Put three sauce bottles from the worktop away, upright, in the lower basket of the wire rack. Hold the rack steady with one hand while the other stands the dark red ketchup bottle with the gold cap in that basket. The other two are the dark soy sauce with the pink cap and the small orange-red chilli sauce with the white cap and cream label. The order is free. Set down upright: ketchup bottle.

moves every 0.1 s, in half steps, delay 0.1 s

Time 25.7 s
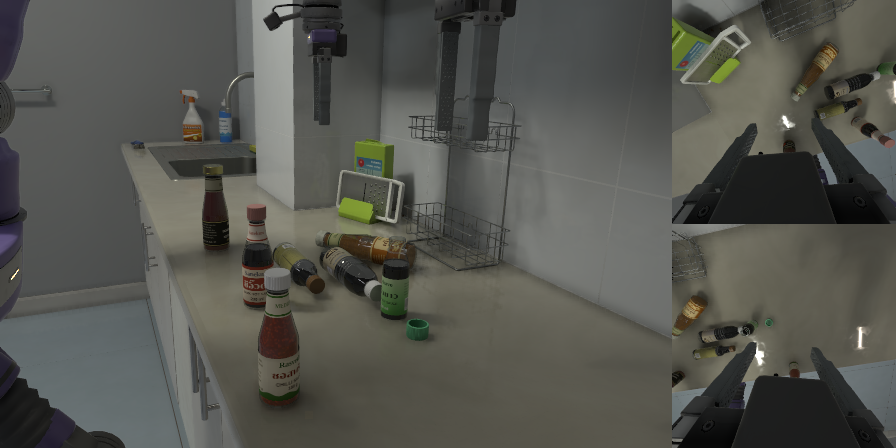C515 R531513385500600500516500401080e428443368 L492519485500600500516500401080e395432454

hold
R491504495502496496500
R480510487502492492500
R465516475503486486500
R451522468505480478500
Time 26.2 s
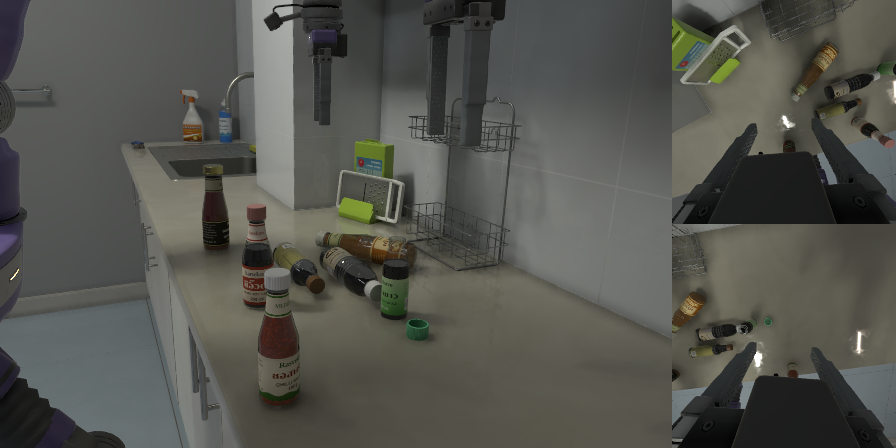C515 R528514383504600501521500402080e425440367 L492519485500600500516500401080e395432454

R441528462506478476500
R438528459508478475500
R439528462510476476500
R441528462510476476494
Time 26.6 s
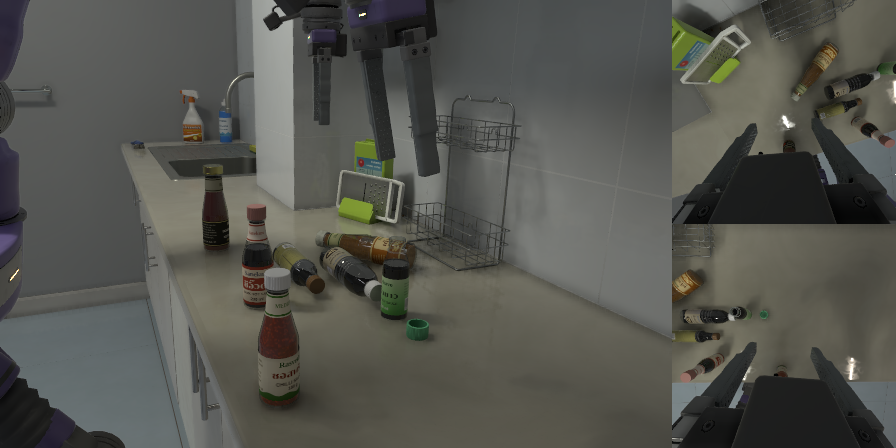C515 R516520375521597509536500407080e406430363 L492519485500600500516500401080e395432454

R441530462512476477500
R439530462512476477490
R438530463514476478500
R440532464515476481495
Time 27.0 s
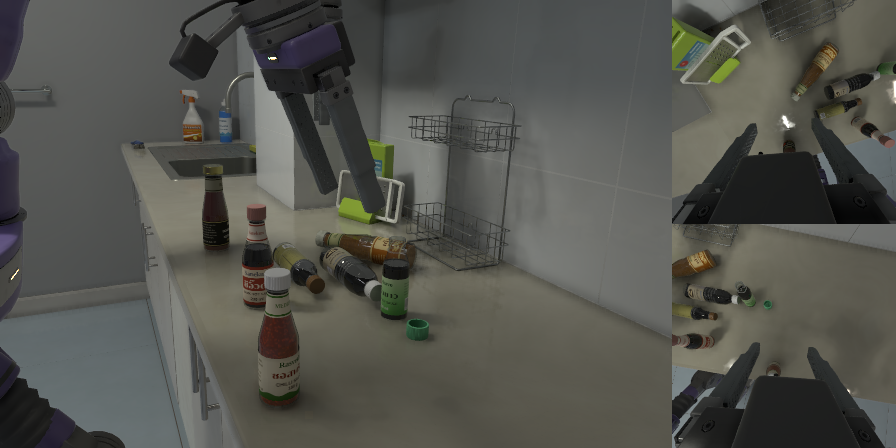C515 R502526367536591522552500415070e389426361 L492519485500600500516500401080e395432454

R442534463515476481500
R442538463515476481500
R446542465517476480500
R449546467519476481500
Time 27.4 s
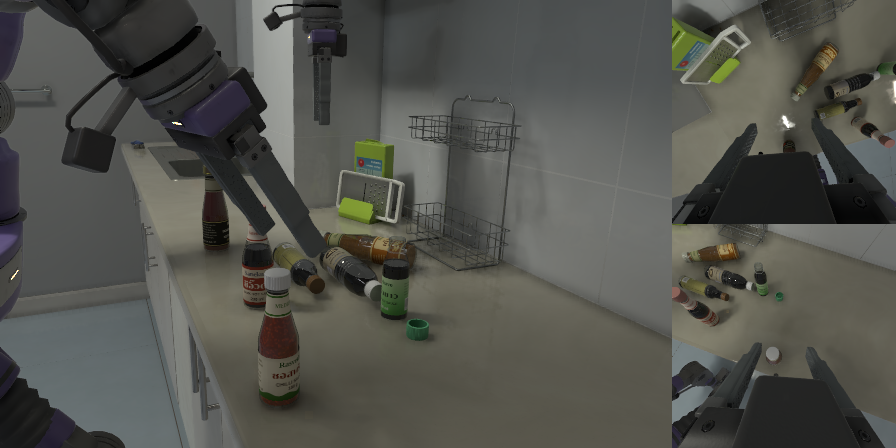C515 R490534360544581539567500425065e384426363 L492519485500600500516500401080e395432454

R457550471517476484500
R465552475516478486497
R480550490512484490500
R498544508507492495497
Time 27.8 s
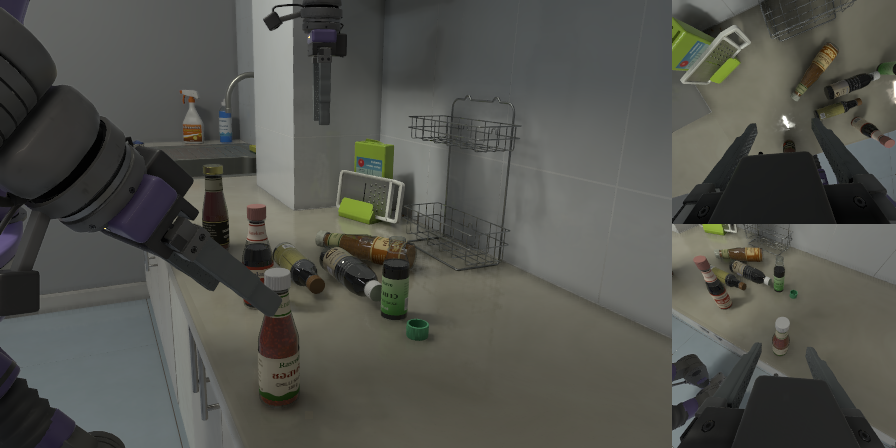C515 R481545354546569556578500437065e399428356 L492519485500600500516500401080e395432455

R506530514503496499500
hold
hold
R498500499
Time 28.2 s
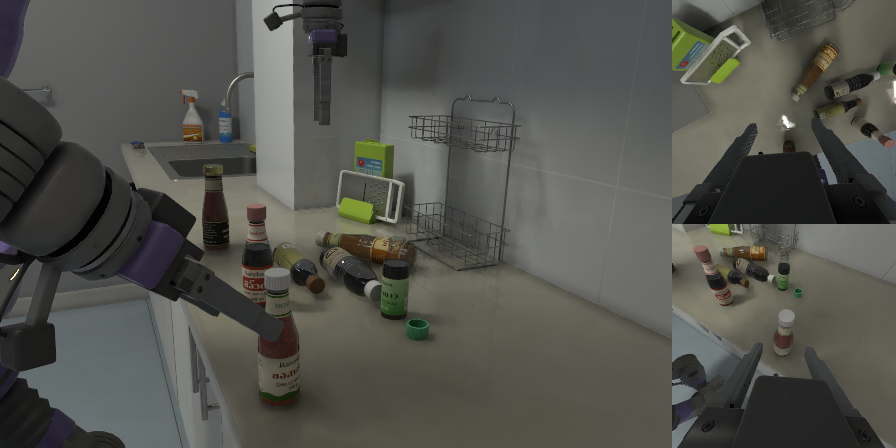C515 R482550356545567559579500439062e409432351 L492519485500600500516500401080e395432454

hold
hold
R504502502
R508512511
R517524520
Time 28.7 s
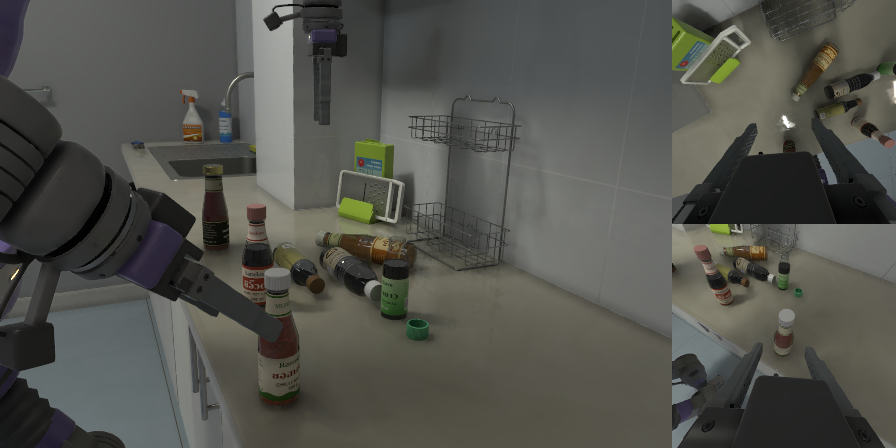C515 R482550356545567559579500439062e409432351 L492519485500600500516500401080e395432454

R522534527
R524538533
R524538533
R521534529
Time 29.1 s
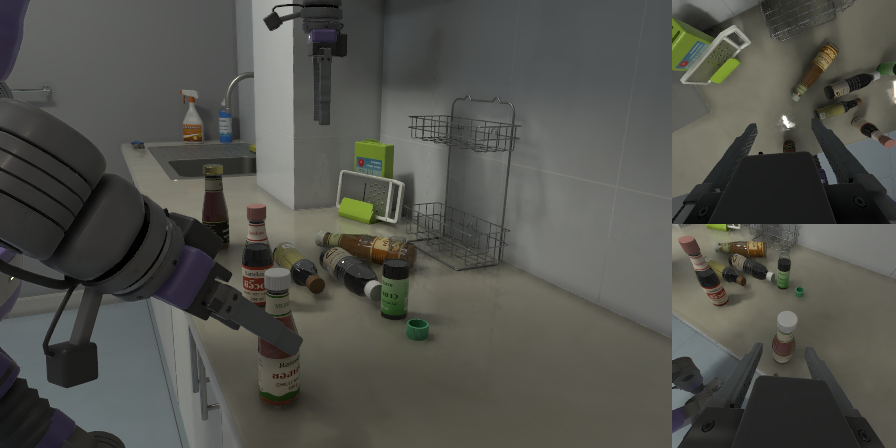C515 R486556361545567559579500439062e417436349 L492519485500600500516500401080e395432454

R518526523
R511518517
R506510510
hold
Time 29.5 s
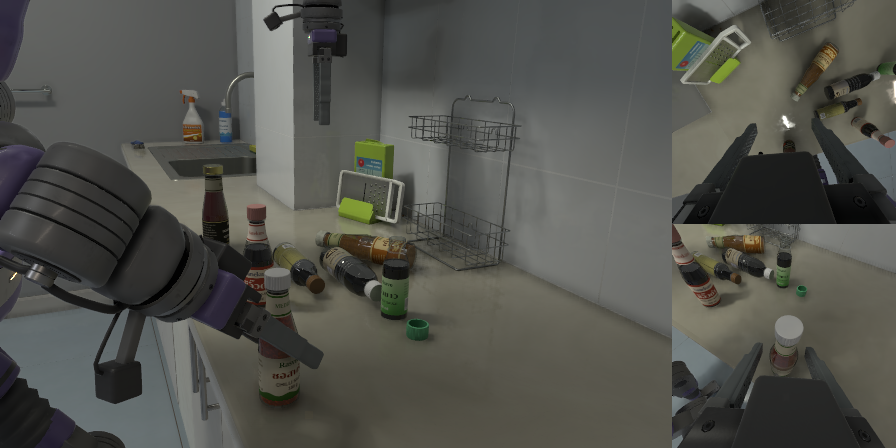C515 R490562366545567559579500439062e424440349 L492519485500600500516500401080e395432454

hold
R498500499500500500467
hold
hold
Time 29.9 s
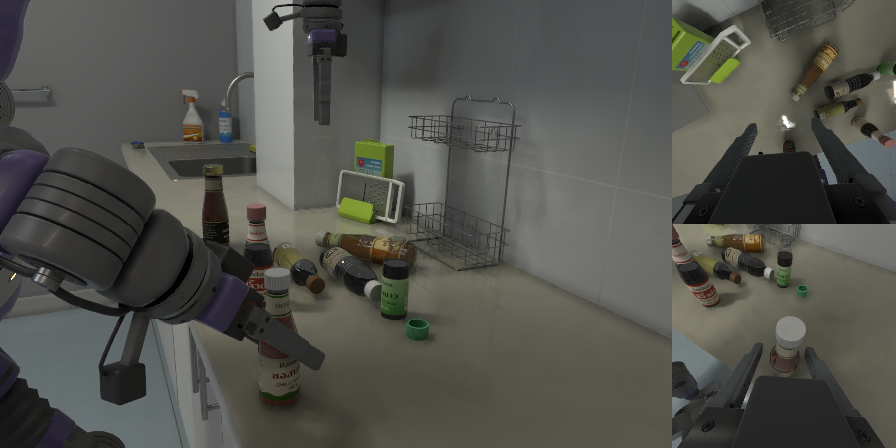C515 R490563367545567559579500439057e425440349 L492519485500600500516500401080e395432454

hold
hold
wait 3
R501476498
R502448501501498498500
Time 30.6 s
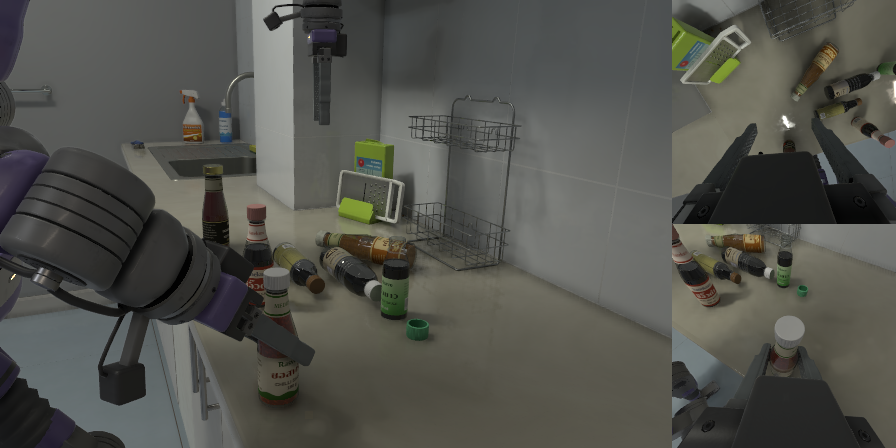C515 R490563367545567559579500439038e425440349 L492519485500600500516500401080e395432454

R504422509
R511406522504500497500
R523408546506500492500
R534420569510500489500
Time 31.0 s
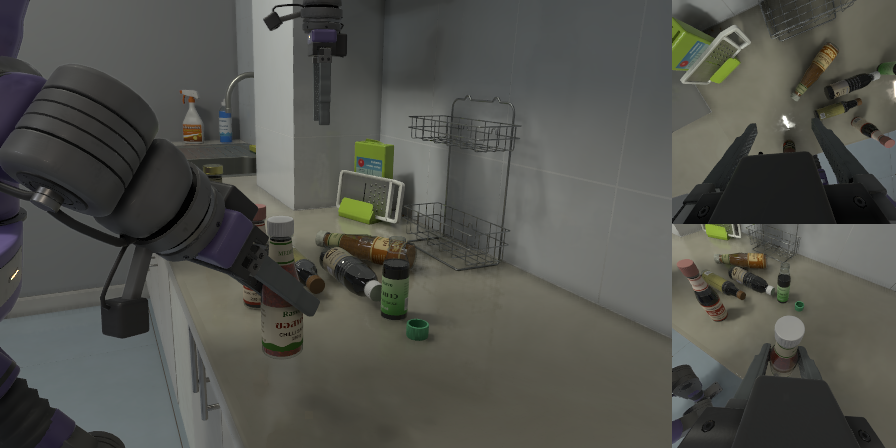C515 R491548369545566560580500440038e409432355 L492519485500600500516500401080e395432454

R538438587511500488500
R537452598512498486500
R533464605515498485500
R530472608515500485500
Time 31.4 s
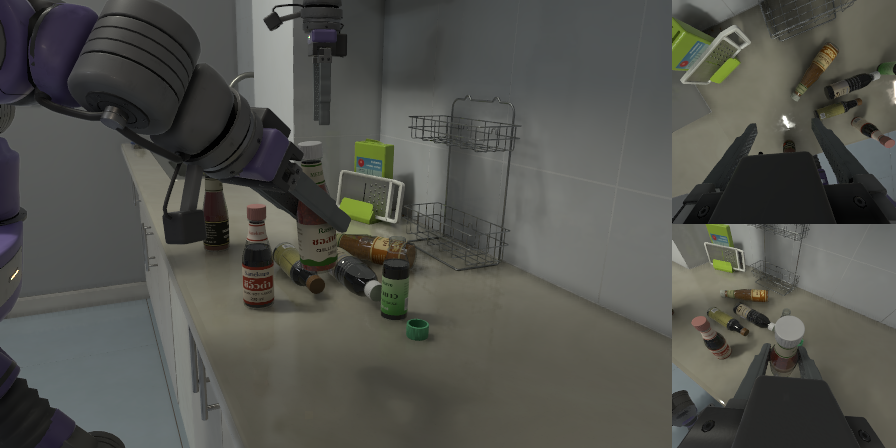C515 R499534386550558564580497440038e400428360 L492519485500600500516500401080e395432454

R531480609512500486500
R531486609512498486500
R536492609512498486500
R539496608513500484500
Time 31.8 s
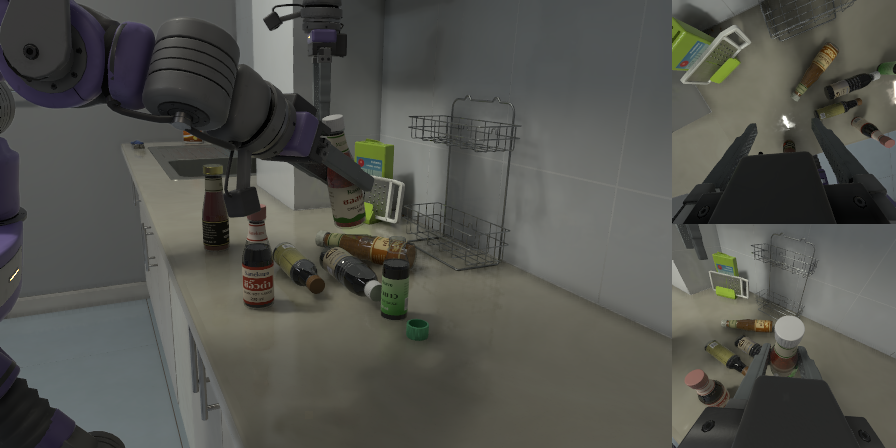C515 R506529409555547569580494441038e404430362 L492519485500600500516500401080e395432454

R541502607513500484500
R542506605510500485500
R546510603510500485500
R547512601510502485500
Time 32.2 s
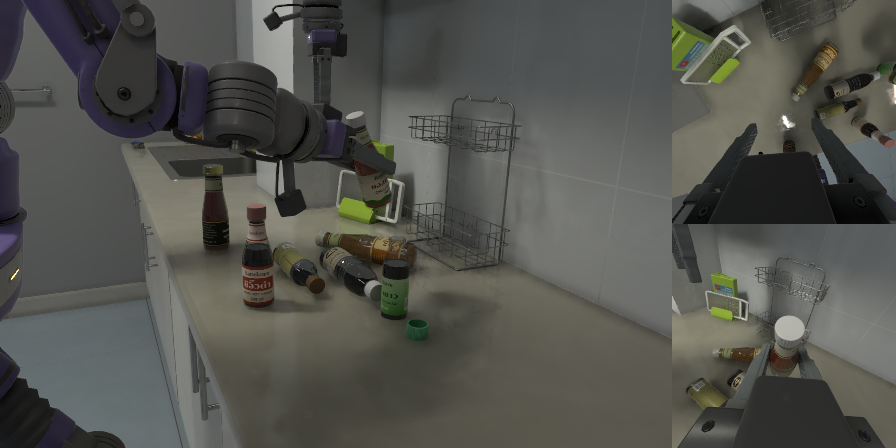C515 R515529432559535573579490440038e416435368 L492519485500600500516500401080e395432454

R546512594510502485500
R542512585507500486500
R534512569506500489500
R525510551505500491500
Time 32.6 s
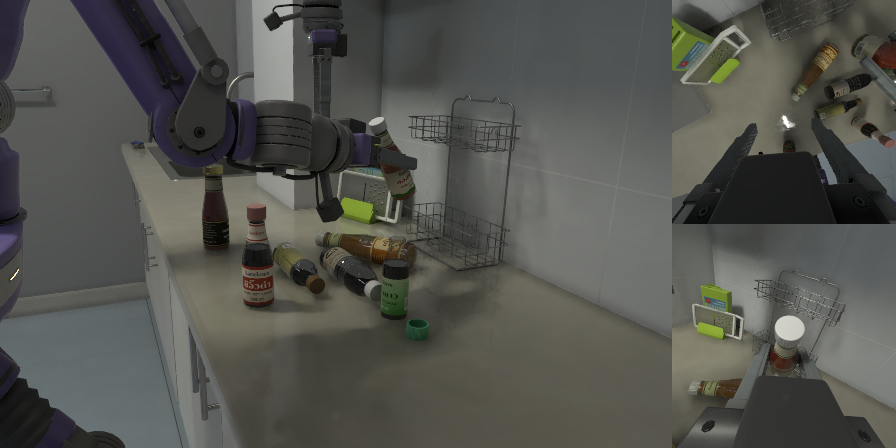C515 R524531452563523574578486439038e428444378 L492519485500600500516500401080e395432454

R513504527
hold
hold
hold
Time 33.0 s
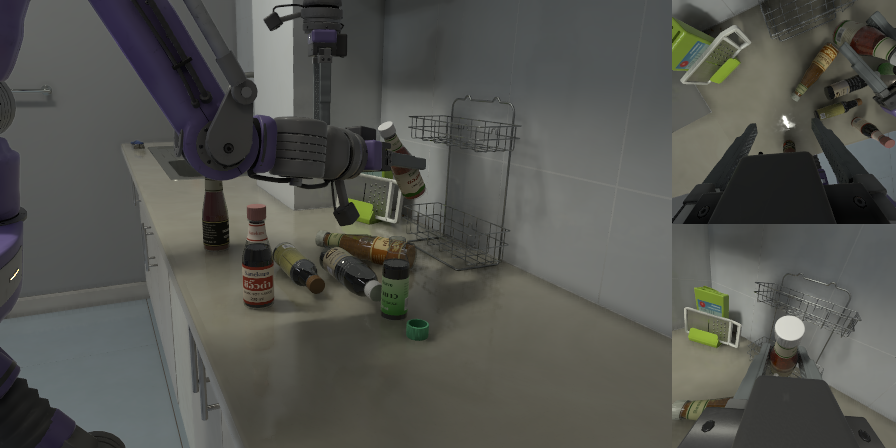C515 R528532459564519575577484438038e431448382 L492519485500600500516500401080e395432454

R520504508501502498500
R541508517502502496500
R552512518503502495500
R553516516
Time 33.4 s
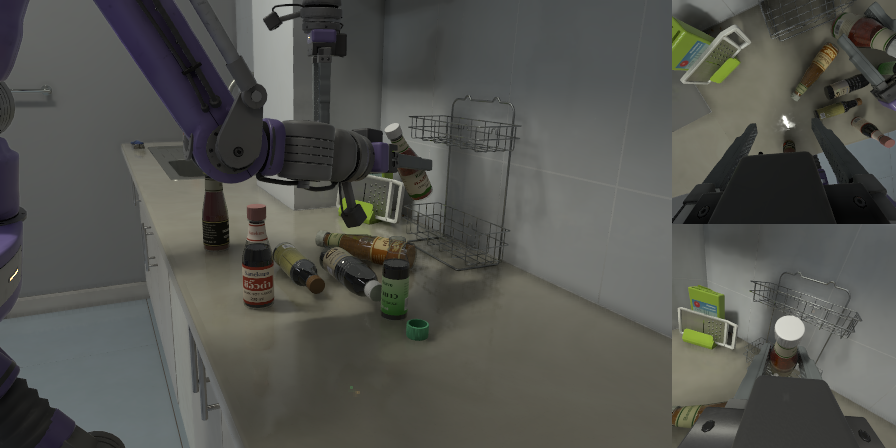C515 R532533461564518574577484438038e434451383 L492519485500600500516500401080e395432454

R553520516499500497500
R551524515498500499500
R548532511495502504500
R545538510493502510500
